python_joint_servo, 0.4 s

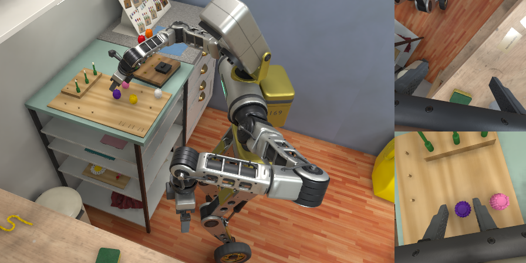R joints 73 53 -75 105 -130 87 77, 532 -291 86, 45 -24 -86, -46 -89 1, 44. L joints 28 115 -15 115 116 -94 16, 291 431 234, 0 0 -100, 0 100 0, 110. Torso joints 415. Base. Camera 342 889 1056, -11 -67 -74, -99 11 5
right.servo_j([1.281, 0.925, -1.312, 1.827, -2.260, 1.524, 1.347])
right.gripper.move(0.044)
left.servo_j([0.487, 2.008, -0.261, 2.004, 2.029, -1.636, 0.286])
left.gripper.move(0.110)
torso.move(0.415)
base.move(0.000, 0.000, 0.000)

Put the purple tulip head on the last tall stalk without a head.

right.servo_j([1.256, 0.923, -1.320, 1.819, -2.281, 1.497, 1.355])
left.servo_j([0.486, 2.008, -0.259, 2.003, 2.029, -1.637, 0.287])
